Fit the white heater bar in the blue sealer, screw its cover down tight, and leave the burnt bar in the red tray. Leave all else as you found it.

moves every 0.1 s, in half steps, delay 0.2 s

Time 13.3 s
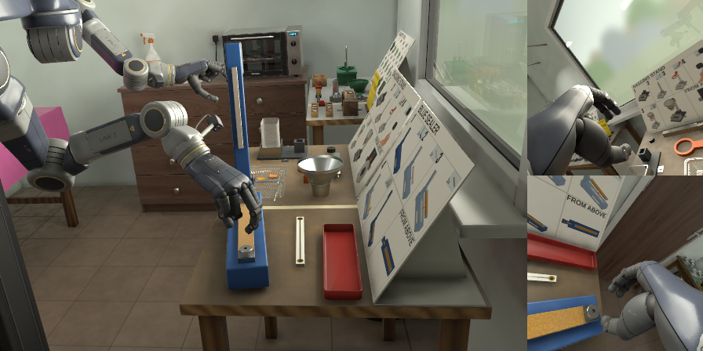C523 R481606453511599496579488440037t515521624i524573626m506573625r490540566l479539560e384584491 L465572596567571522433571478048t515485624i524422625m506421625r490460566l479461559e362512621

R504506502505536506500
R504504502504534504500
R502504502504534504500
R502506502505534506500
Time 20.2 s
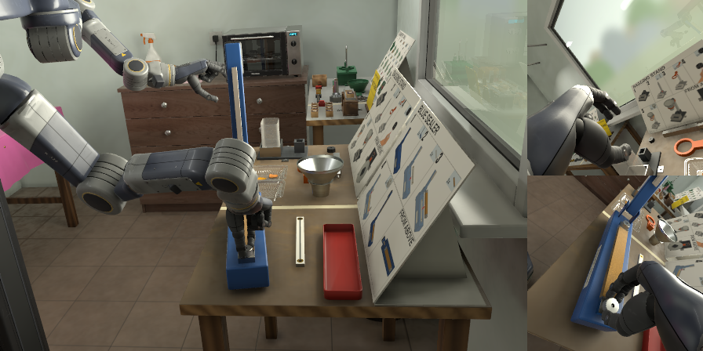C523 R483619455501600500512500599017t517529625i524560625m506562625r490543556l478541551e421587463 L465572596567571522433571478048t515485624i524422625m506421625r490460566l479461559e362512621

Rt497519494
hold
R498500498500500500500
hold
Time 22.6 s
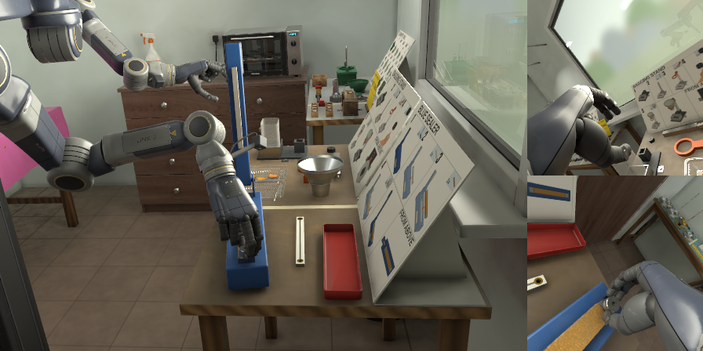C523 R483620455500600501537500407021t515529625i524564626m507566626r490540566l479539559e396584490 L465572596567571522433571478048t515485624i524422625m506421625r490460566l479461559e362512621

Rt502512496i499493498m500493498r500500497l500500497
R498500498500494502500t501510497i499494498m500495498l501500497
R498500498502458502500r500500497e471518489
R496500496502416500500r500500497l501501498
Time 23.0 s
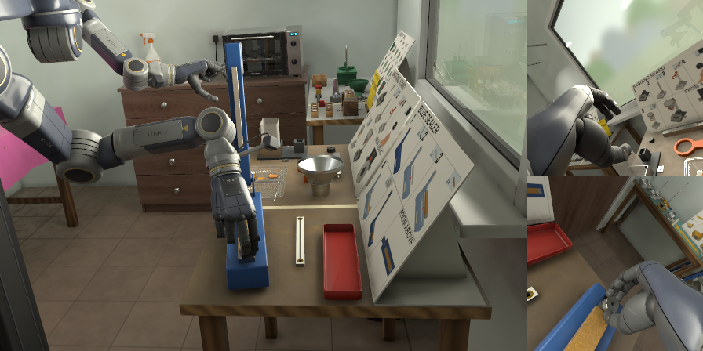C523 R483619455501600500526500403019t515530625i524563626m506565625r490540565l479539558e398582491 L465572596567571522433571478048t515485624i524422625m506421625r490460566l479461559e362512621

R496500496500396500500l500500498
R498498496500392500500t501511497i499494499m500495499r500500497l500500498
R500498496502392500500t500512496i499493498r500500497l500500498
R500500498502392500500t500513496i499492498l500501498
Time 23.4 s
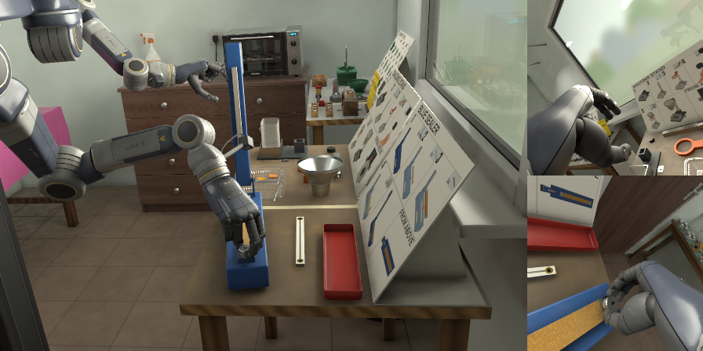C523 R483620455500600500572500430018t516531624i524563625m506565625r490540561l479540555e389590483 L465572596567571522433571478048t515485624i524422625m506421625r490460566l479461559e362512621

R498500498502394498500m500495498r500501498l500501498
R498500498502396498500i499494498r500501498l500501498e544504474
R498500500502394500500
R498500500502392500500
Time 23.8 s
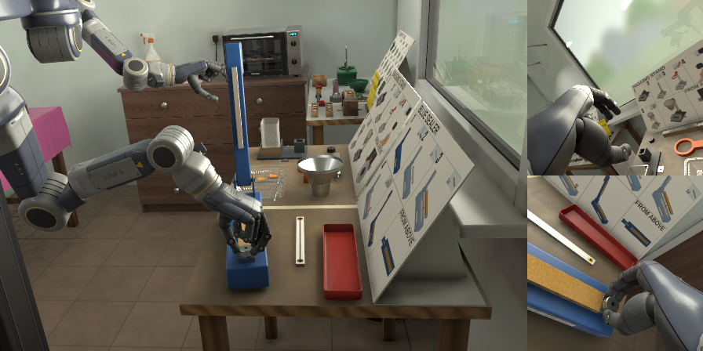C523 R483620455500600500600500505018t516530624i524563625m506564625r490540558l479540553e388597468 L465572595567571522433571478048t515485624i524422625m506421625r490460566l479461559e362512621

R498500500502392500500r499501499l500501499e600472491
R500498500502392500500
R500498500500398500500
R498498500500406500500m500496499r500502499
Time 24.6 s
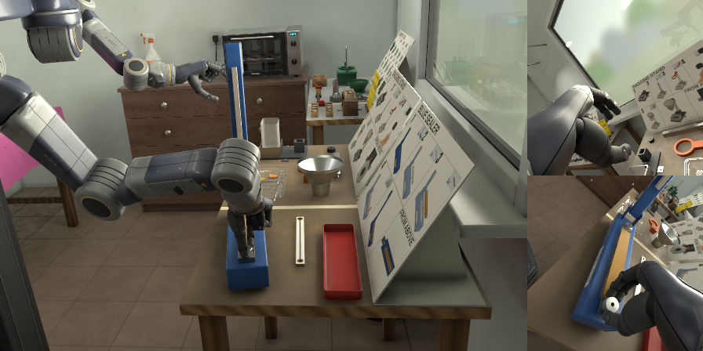C523 R483619454500600500507500600018t516529624i524562625m506563625r490543556l478542551e420588460 L465572595567571522433571478048t515485624i524422625m506421625r490460566l479461559e362512621

R498500498500608500500t501498500i500504500m500504500
R498500498500610500500
R500500496500608500500e407522497
R500498496498602498500i500502500r500499502l500499503
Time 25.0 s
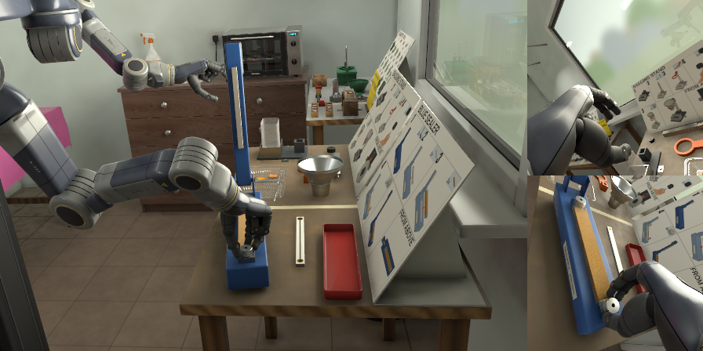C523 R483619455499600500564500576023t514527625i524564625m506565625r490541556l478542551e403595464 L464572596567571522433571478048t515485624i524422625m506421625r490460566l479461559e362512621

R500498496498600498500r500499506
R500500496498602498500r500499505l501498506e477494532
R500500498500604500500m500501500
R498500500500604500500r500501504l500500503
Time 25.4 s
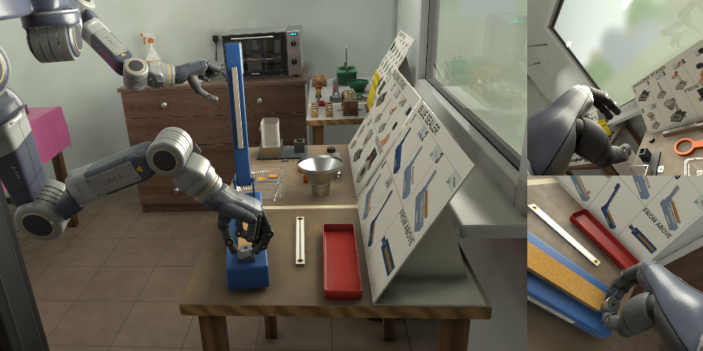C523 R483619455500600501600500497027t515525625i524567625m506568625r490540558l478541553e387598464 L465572596567571522433571478048t515485624i524422625m506421625r490460566l479461559e362512621

R498500498498606502500t500506499i499496500m500496500r500500505l500499503
R498500498498608502500r500500504
R498498498498598500500t500506500i500496500m500495500
R498496498498558500500t500499500i500501500m500499500
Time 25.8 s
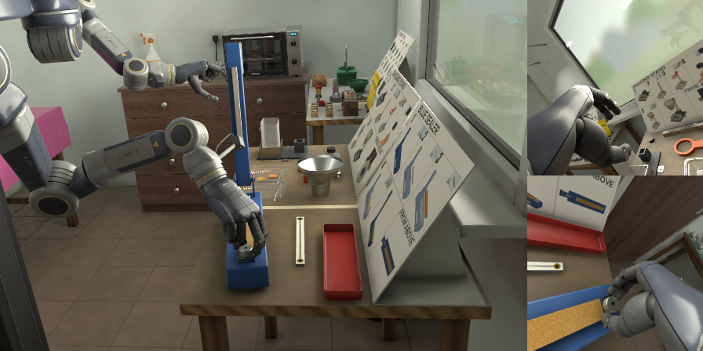C523 R483620455500600501574501433028t515525625i524568625m506568625r490540563l478540557e390592479 L465572596567571522433571478048t515485624i524422625m506421625r490460566l479461559e362512621

R498496496498520500500t501504499i500498500m500497499r500500499
Rt501509498i499496499m499495498r500500497l501501498
R498498498t501507498i499497499m500497498
R500500498500488502500m500498499r500500497l501501497
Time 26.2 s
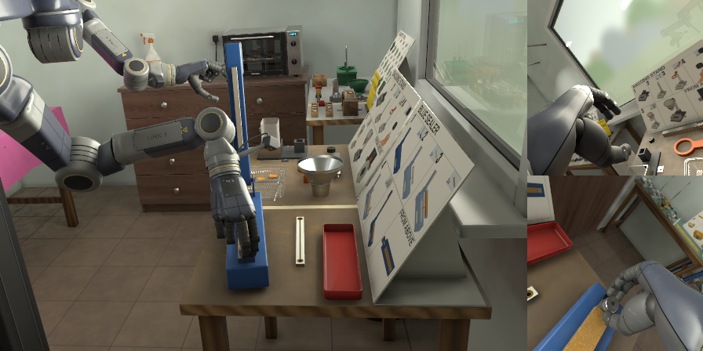C523 R483619455501600500526500403022t515529625i524565625m507566626r490540566l478539559e398585487 L465572596567571522433571478048t515485624i524422625m506421625r490460566l479461559e362512621

R498500498500448502500t500507498i500497499r500500497e466524479
R498500498500410500500i500497499l500500498
R498500498502396500500t500508498i500496499m500497499r500500497l500500498
R498498498502392500500t500509498m500496499r500500497l500500498
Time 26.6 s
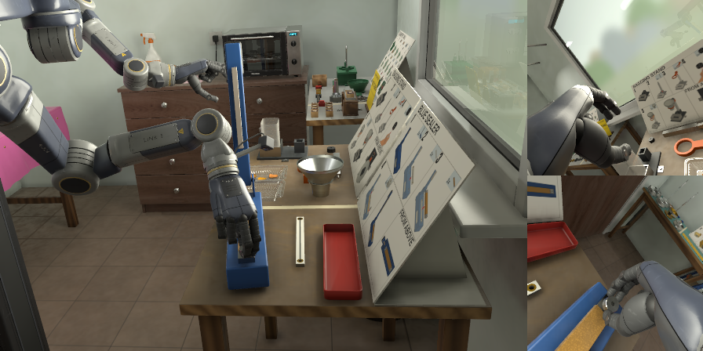C523 R483620455500600500542500409020t515530624i523565625m506564625r490540562l479540556e395587485 L465572596567571522433571478048t515485624i524422625m506421625r490460566l479461559e362512621

R500498498500392500500t500510498i499495499m500495499l500501498
R500500500500392500500t500511497i499494498m500495498r500501497l500501498
R498500500502394500500i499494499l500501498
R498500500502396500500t500513497l500501498e545496492
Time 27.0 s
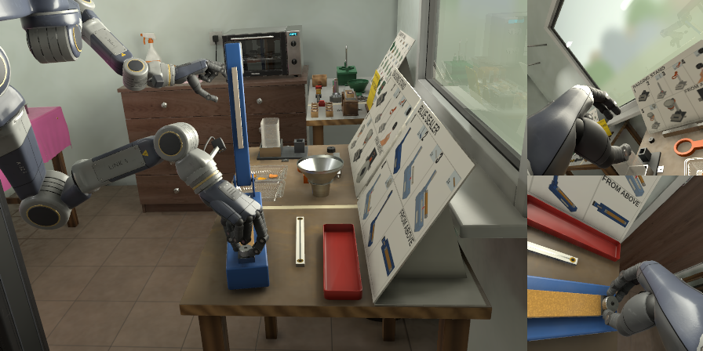C523 R483620455499600500591501459019t515530624i524564625m506564625r490540559l479540554e386597469 L464572595567571522433571478048t515485624i524422625m506421625r490460566l479461559e362512621

R498500500502394500500t500512497m500495499r499501499
R498500500502392500500
R498500500502392498500
R498500500502390498500t502512496r500502499e597466485
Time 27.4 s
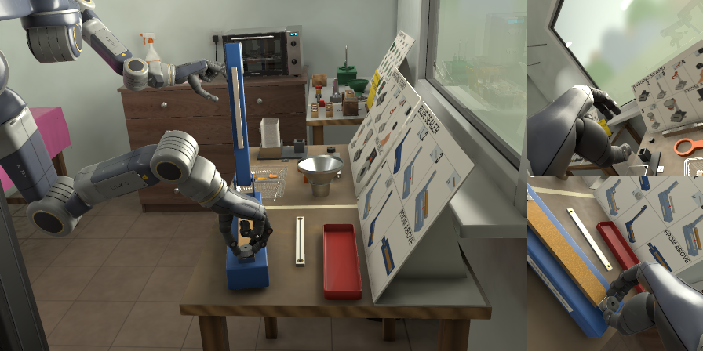C523 R483619454499600499588501548018t514530624i524563625m506564625r490541557l478541551e396597465 L465572595567571522433571478048t515485624i524422625m506421625r490460566l479461559e362512621

R498500502502390500500
R498500500500408500500t501510498i499497499m500496499r500501499
R498500500500486500500t500504500i500499500m500499500r500499500
R498500502500566502500t499500500i500501500m500501500
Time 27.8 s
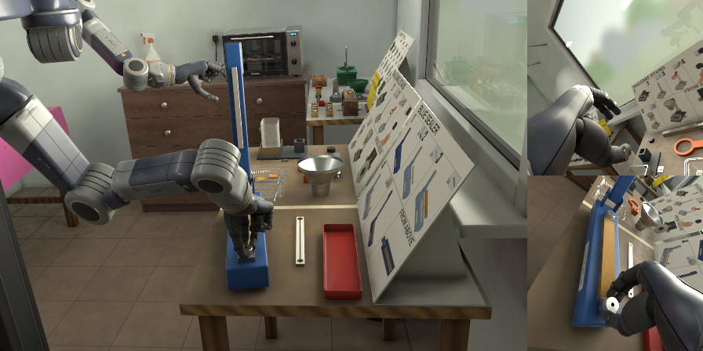C523 R483619455500600500523500597019t515529624i523562625m506563625r490543556l478542551e417590461 L465572595567571522433571478048t515485624i524422625m506421625r490460566l479461559e362512621

R496500500500602500500t499498500i500502500m500503500
R496500498500610500500t501498500i500504500m500504500e404534525
R498500498500610500500t501498500i500504500m500504500
R500500496498610500500
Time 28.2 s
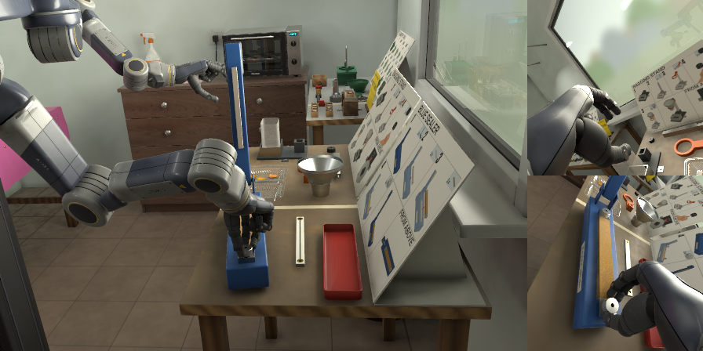C523 R483619455500600500549500587022t513527625i524564625m506564625r490542556l478542551e410593462 L465572596567571522433571478048t515485624i524422625m506421625r490460566l479461559e362512621

R500498496498606498500r500499502l500499503e421518493
R500498496500600498500t501500500i500501500r500499506
R500498498500600498500r500499505l501497504
R500498498498602498500l501499504
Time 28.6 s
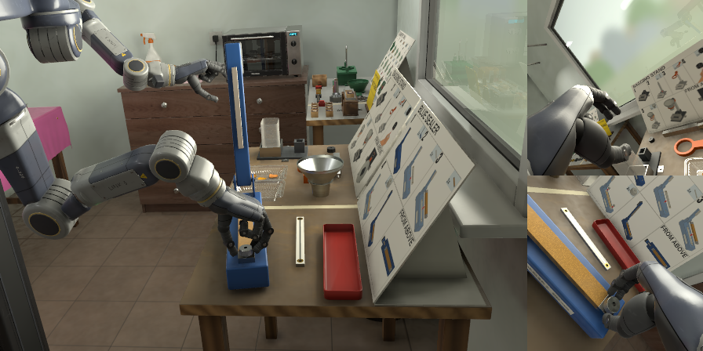C523 R483620455499600500597501523028t514525625i524567625m506568625r490542557l478541552e390598463 L465572596567571522433571478048t515485624i524422625m506421625r490460566l479461559e362512621

R500498498498604500500r500500502l500500503e511470573
R500500498498606500500t500503500i500499500m500498500r500500505l500500504
R498500500498608500500t500507500i500496500m500495500
R498498498498608500500
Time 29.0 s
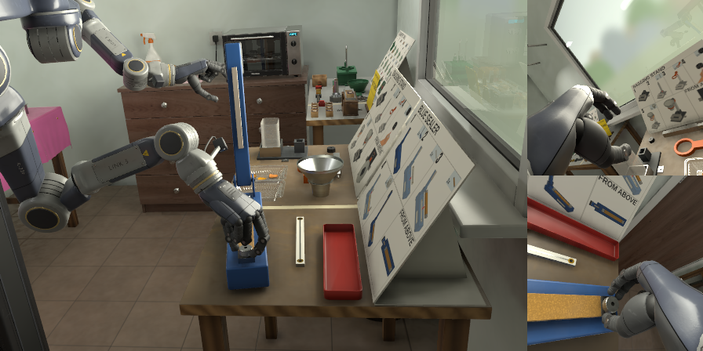C523 R483619455500600501590500457028t515525625i524568625m506568625r490541562l479539556e387596472 L465572596567571522433571478048t515485624i524422625m506421625r490460566l479461559e362512621

R500496496498576500500t500506500i500496500m500498500
R500496498498530500500t501503499i500499500
R498498498500506500500t502508497i500498499m500497498r500500499l501500499
Rt503513496i499496499m500494498r500500497l501500497
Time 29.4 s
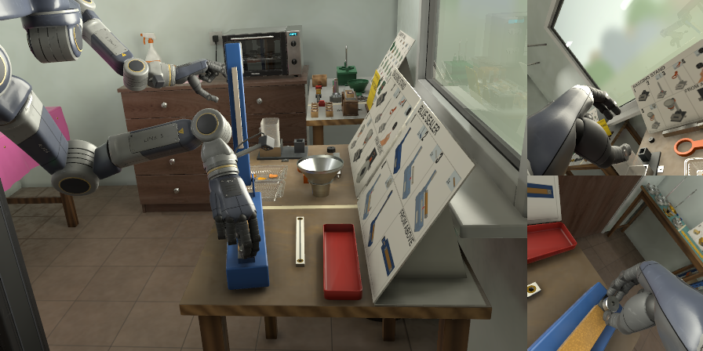C523 R483620455501600500529500404021t514529625i524565625m506565626r490540566l478539559e398585486 L465572596567571522433571478048t515485624i524422625m506421625r490460566l479461559e362512621

Rt503515496i499495499m500494498
R498498496500468502500i499495499r500500497
R498498496500422502500m499494498r500500497l501500497
R498498496500398500500t501513496i499494498e442550437
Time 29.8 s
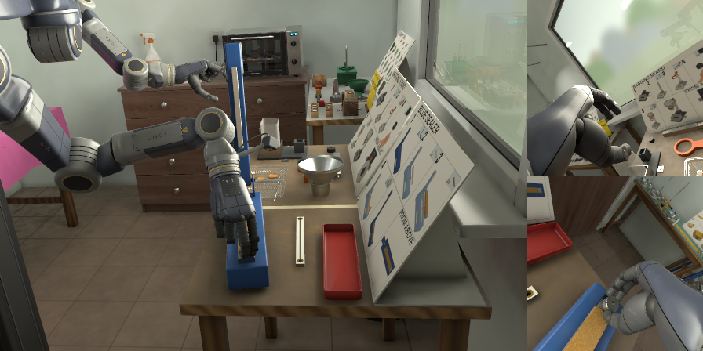C523 R483620455501600500526500403019t514531624i524565625m507565625r490540564l479539558e398585487 L465572596567571522433571478048t515485624i524422625m506421625r490460566l479461559e362512621

R500498496502392498500r500500497
R500498496502392500500r500500497l500500498
R500498498500394500500
R500498498502398498500r500501497l500501498
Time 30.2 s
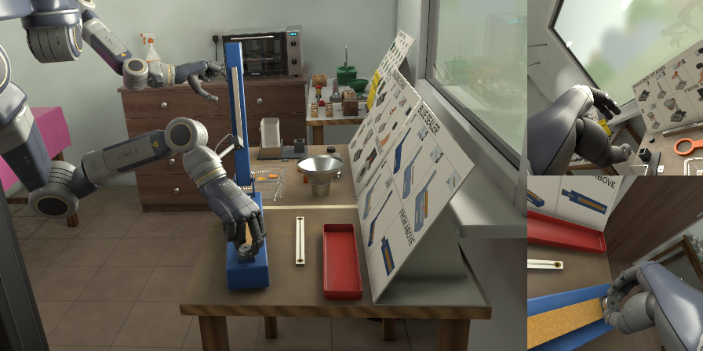C523 R483620455500600500582500443018t516531625i523564625m506564625r490540561l480539554e387595474 L464572596567571522433571478048t515485624i524422625m506421625r490460566l479461559e362512621

R500498498502400498500
R498500500502400500500e559490505
R498500500502396500500
R500498500502392500500t499513496r499501499l500501499
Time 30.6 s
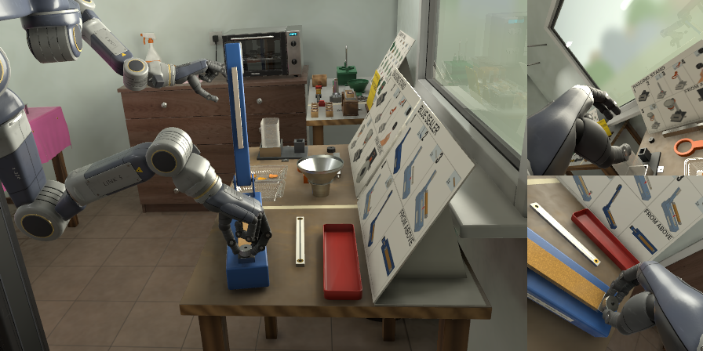C523 R483619454500600499598501518018t516531625i523564625m506564625r490541558l479540552e389599463 L465572595567571522433571478048t515485624i524422625m506421625r490460566l479461559e362512621

R500498500502392500500
R498498500502392500500e597464481
R498498502502390500500i500496499m501496498r500501499l500501500
R498498500500432500500t500508498i500498499m500498499
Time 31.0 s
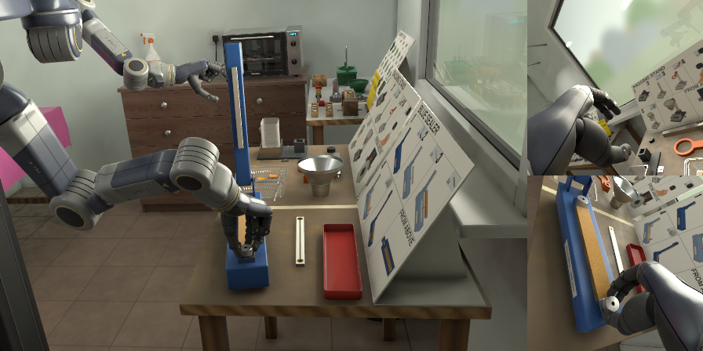C523 R483619454500600500554500584018t515530624i523564625m506563625r490542557l479541551e409593463 L465572595567571522433571478048t515485624i524422625m506421625r490460566l479461559e362512621

R498498500500520500500t500501500i500501500m499500500r500499500l500499500
R496498502500586500500t500499500i499501500m499501500r500499500l500499500
R496498502500608500500t501498500i499503500m500503500
R498500498500608500500t502498500i500504500m500504500
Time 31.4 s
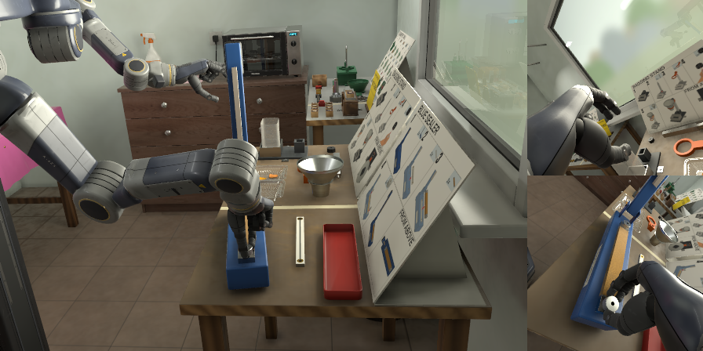C523 R483619454500600500519500598019t514530625i524564625m506564625r490542556l478541551e418590460 L465572595567571522433571478048t515485624i524422625m506421625r490460566l479461559e362512621

R500502496500606500500i500502500
R500500496500606500500m500501500e411522496
R500498496500602500500t500498499r500499502l500500503
R500498498498600498500m501500500r500499506l501499503
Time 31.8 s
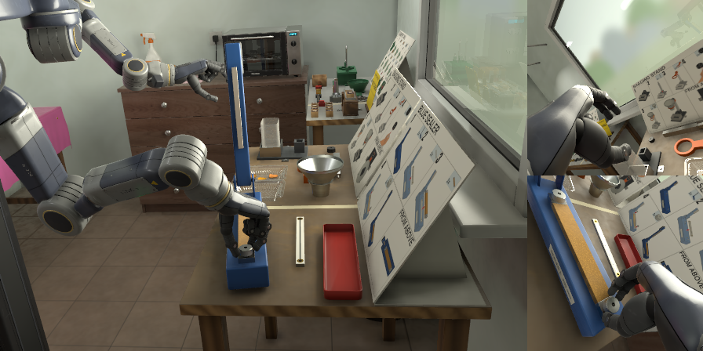C523 R483619455499600500584500554026t515527625i523568625m505567625r490541556l478541551e397597463 L464572596567571522433571478048t515485624i524422625m506421625r490460566l479461559e362512621

R500500498498600498500i501501500r500499505l501499506e474496522
R498500498500602500500m501501500
R498500498500606500500r500500502l500500503
R498500498498608500500t500503500i500497500m500496500r500500504l500500503
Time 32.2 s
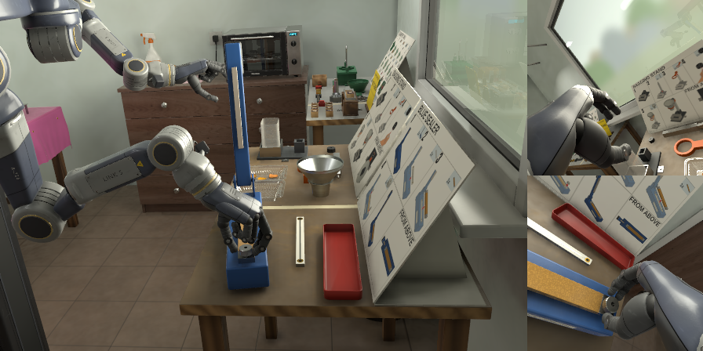C523 R483619454500600501598500479028t515525624i523567625m506568625r490540561l479540555e386599464 L465572596567571522433571478048t515485624i524422625m506421625r490460566l479461559e362512621

R498498500498608502500
R500498498498600502500
R500496498496562500500t500503500i500497500m500501500
R498496496498522500500t500503501i500497501m500501500
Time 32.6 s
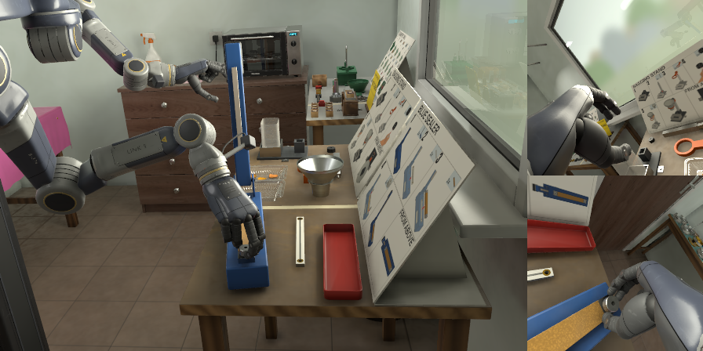C523 R483620455500600501551501414024t515527624i524566625m506566625r490540565l478539559e393591481 L465572596567571522433571478048t515485624i524422625m506421625r490460566l479461559e362512621

Ri500496501
Rt500498500i500495500
R498500498t500504499i499498499m500498500
Rt500509497i499497498m500496498r500501498l501500498
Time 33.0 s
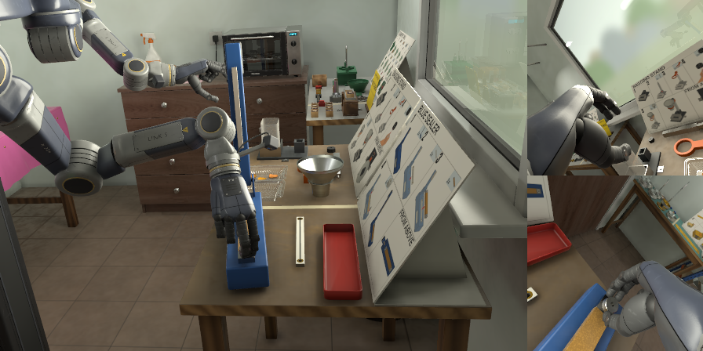C523 R483619455501600500526500403022t515528625i524564626m506566625r490540566l478539559e399586485 L465572596567571522433571478048t515485624i524422625m506421625r490460566l479461559e362512621

R498502500500474500500m500496499r500500497
R496502498500430500500t501507498l501500497
R496500496500402500500i499496499r500500497e440548439
R496500496500394500500t500507499i499494499m500496499r500500497l500500498
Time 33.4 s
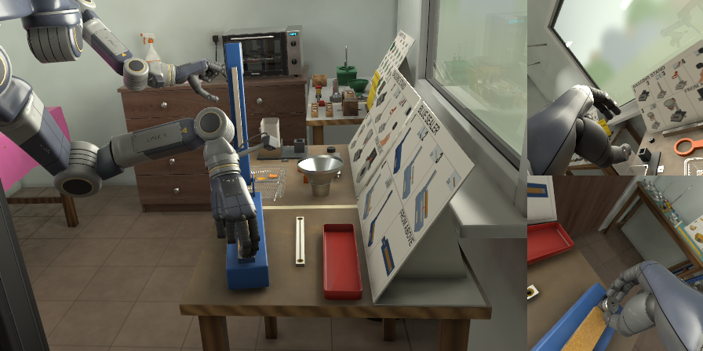C523 R483619455500600500533500406019t515530624i524563625m506564624r490540564l479539558e397587484 L465572596567571522433571478048t515485624i524422625m506421625r490460566l479461559e362512621

R498500498500392500500t499508498l500500498
R498500498502394500500t499509498i499492498r500500497l500500498
R498500498502398500500t499511497i499492497m500495498l500501498
R498500498502400500500r500501497l500501498
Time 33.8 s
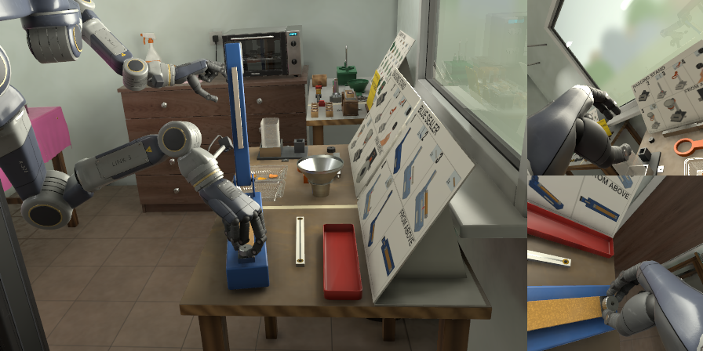C523 R483619455500600500590500457019t516530624i524564626m506564625r490540561l479540555e386597468 L464572595567571522433571478048t515485624i524422625m506421625r490460566l479461559e362512621

R496500498502400500500l500501498
R496500498502398500500t500511497l500501498e572482513
R498500500502396500500
R498500500502394500500m500494498r500501499l500501499
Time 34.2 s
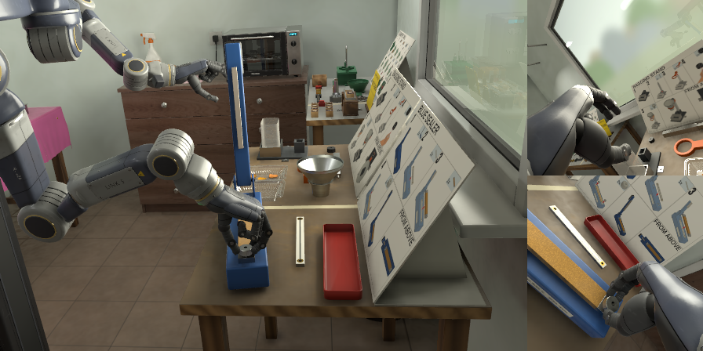C523 R483619454499600500597501523018t515531624i524563625m506564625r490540558l479541553e392599462 L465572596567571522433571478048t515485624i524422625m506421625r490460566l479461559e362512621

R498500500502392500500
R498500500502394500500
R498498498502410500500t501509498i499496499m500496499
R496498498500488500500t500504499i500499500m500499500
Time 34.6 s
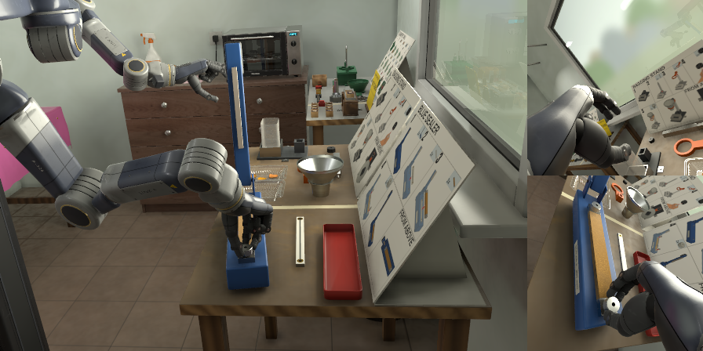C523 R483619454500600500541500591018t514530624i524562625m506563624r490541557l478542551e412592461 L465572595567571522433571478048t515485624i524422625m506421625r490460566l479461559e362512621

R496500500500568500500t500499500i500501500m500501500
R496500500500602500500t500498500i500502500m500503500
R498500498500610500500t501498500i500504500m500503500
R500500496500610498500i500503500m500502500e402530509
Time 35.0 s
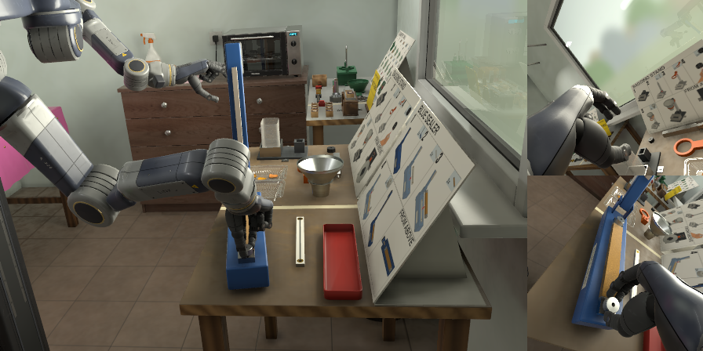C523 R483619455500600500530500596020t513528624i524562625m506564625r490542557l478542551e414592459 L465572595567571522433571478048t515485624i524422625m506421625r490460566l479461559e362512621

R500498496500606498500
R500498496500602498500
R500498496498600498500
R500496496498600500500
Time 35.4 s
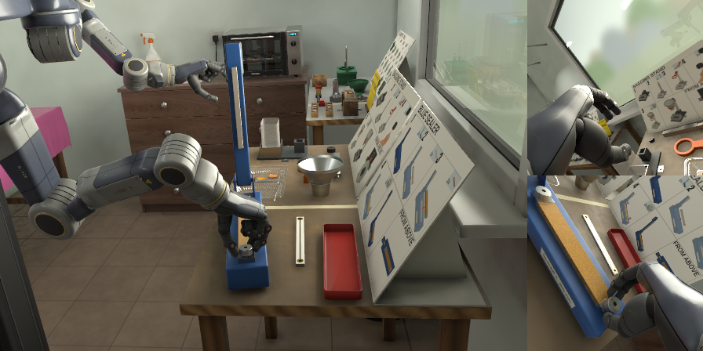C523 R482620455499600500590501543025t514526624i524566625m506568625r490542557l478542551e394598461 L465572596567571522433571478048t515485624i524422625m506421625r490460566l479461559e362512621

R500498496500602498500e496490539
R500500500500604498500
R498500500500606500500t501501500i500502500r500499502l500499502
R498498498500608500500t501505500m500496500r500499510l501497508
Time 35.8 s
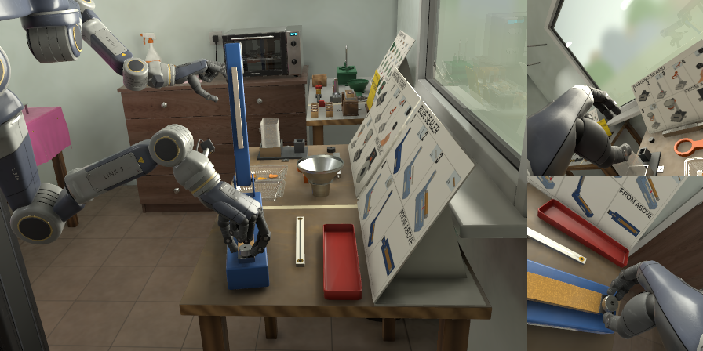C523 R483619454500600500595500468026t514526624i524566625m506567625r490542557l478542551e386599463 L465572596567571522433571478048t515485624i524422625m506421625r490460566l479461559e362512621

R500498498500608500500
R500498498498580502500t501504500i500502500m500496500
R500496498498536502500t501499500m500496500
Rt501503499i499500500m500499499
